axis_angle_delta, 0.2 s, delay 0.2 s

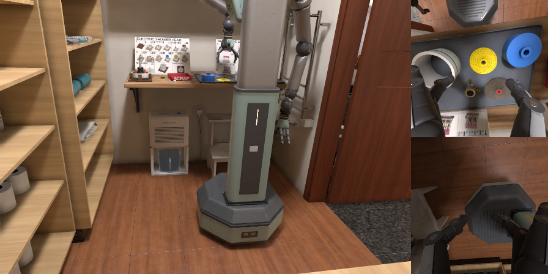R 145 -284 534, -1 8 -100, -100 0 1, 44, tips 0 -31 145, 23 102 129, 0 30 147, -23 102 129. L 466 40 1003, 0 -1 -100, 18 98 -1, 98, tips 0 60 145, 23 -103 129, 0 -56 147, -23 -100 131. Base. Camera -1516 474 1220, 92 -14 -37, -14 -99 4

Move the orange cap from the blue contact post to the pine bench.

right position: 0.0 0.0 0.0; rotation: 0.26 -0.96 0.07 0.1; gripper: 4.4; thumb: 0.0 -0.1 0.0; index: 0.0 0.0 0.0; middle: 0.0 0.0 -0.1; ring: 0.0 -0.1 0.1
left position: -0.4 11.6 2.2; rotation: 0.04 0.03 -1.00 9.1; gripper: 7.3; thumb: 0.0 -1.0 0.0; index: 0.0 0.0 0.0; middle: 0.0 1.8 0.0; ring: 0.0 -0.2 -0.2
base: 0.0 0.0 0.0
